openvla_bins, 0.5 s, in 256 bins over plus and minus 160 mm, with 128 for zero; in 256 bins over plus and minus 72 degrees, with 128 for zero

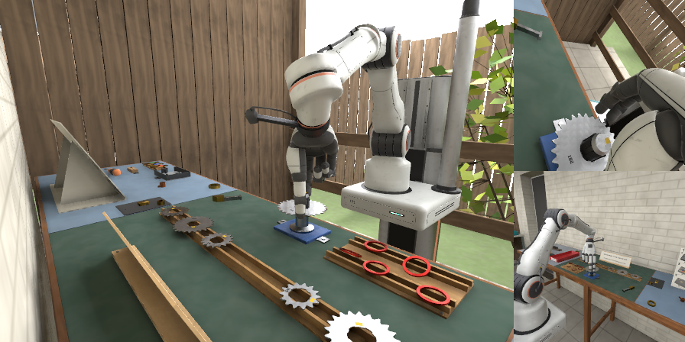R 108 66 681, 3 97 24, 19 -24 95, 116, tips 22 -2 177, 34 135 178, 9 135 178, -14 57 94, -30 56 84. Base. Camera 302, -2 -97 -22

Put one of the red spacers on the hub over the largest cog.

150 104 105 127 78 116 139 128 141 128 128 113 128 128 112 128 128 128 128 128 128 128 128 128 128
